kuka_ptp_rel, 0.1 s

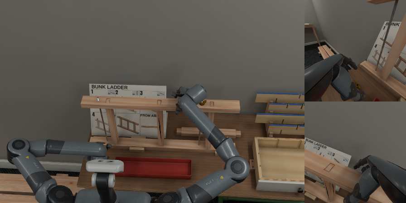R joints 77 82 -53 105 91 -65 53, 639 -222 351, 0 35 -93, 100 -2 -1, 56, tips 17 -3 124, 28 96 125, 6 43 74, -13 40 66. L joints 84 71 -88 133 -137 91 -16, 489 164 122, 52 -24 -82, -40 -92 1, 43, tips 17 -6 124, 27 -86 125, 6 -44 74, -13 -40 66. Torso joints 528. Base. Camera -588 -267 1692, 68 9 -73, 8 -100 -5

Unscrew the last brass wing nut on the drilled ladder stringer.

R: GRIP(56.3)
L: PTP_REL {A1 1.57, A2 2.03, A3 0.71, A4 1.13, A5 1.46, A6 -2.34, A7 -4.40}
L: GRIP(43.0)
